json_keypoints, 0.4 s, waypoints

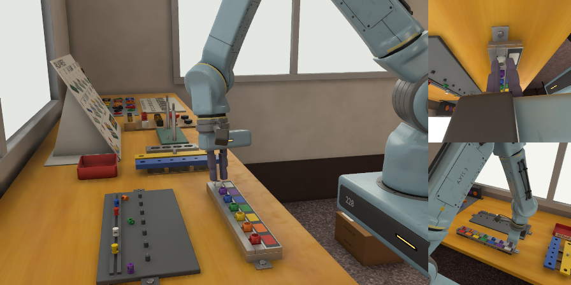R 448 -124 42, -3 15 -99, -98 -19 0, 11. Base. Camera 626 693 321, -20 -95 -24, -98 21 -1
{"arm": {"points": [451.7, -142.6, 161.0, 463.5, -121.3, 42.5, 433.0, -127.1, 42.4]}, "base": [0.0, 0.0, 0.000]}

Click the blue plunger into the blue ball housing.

{"arm": {"points": [454.3, -143.7, 166.9, 464.9, -121.8, 48.3, 434.9, -129.3, 48.3]}, "base": [0.0, -0.1, 0.000]}
